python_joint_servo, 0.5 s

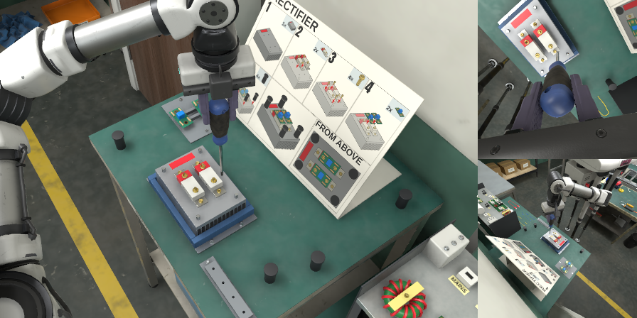R joints -88 112 66 97 62 109 -99, 611 246 278, -1 -3 -100, 98 -18 0, 33. Torso joints 598. Base. Camera 429 -288 906, 23 55 -80, 93 -38 0
arm.servo_j([-1.532, 1.954, 1.148, 1.688, 1.086, 1.910, -1.719])
arm.gripper.move(0.033)
torso.move(0.598)
base.move(0.000, 0.000, 0.000)

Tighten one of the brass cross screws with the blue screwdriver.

arm.servo_j([-1.556, 1.934, 1.168, 1.800, 1.096, 1.859, -2.223])
arm.gripper.move(0.024)
torso.move(0.597)
